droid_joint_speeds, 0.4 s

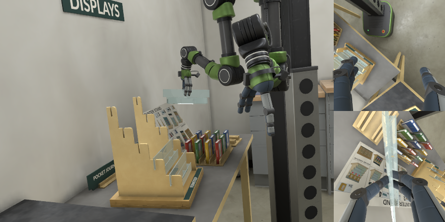R joints 67 -12 131 2 -97 -159, 227 -469 314, 14 33 -93, -12 94 32, 0, tips 0 -7 145, 12 8 146, -12 8 147. L joints 49 -6 129 -16 -103 -145, 281 462 326, 0 -26 -97, 0 97 -26, 126, tips 0 75 145, 12 -74 147, -12 -74 147. Torso joints 781. Base. Camera 665 1210 504, -18 -97 -16, -97 20 -11

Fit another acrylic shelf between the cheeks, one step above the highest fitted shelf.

[-0.90, 0.07, 0.04, -0.11, -0.12, 0.05, 1.00, 0.000, 0.000, 0.000, 0.000, 0.000, 0.000, 0.000, 0.000, 0.000, 0.00, 0.00, 0.00, 0.00, 0.00, 0.00, 0.00, 0.000, 0.000, 0.000, 0.000, 0.000, 0.000, 0.000, 0.000, 0.000, 0.000, 0.000, 0.000, 0.000]
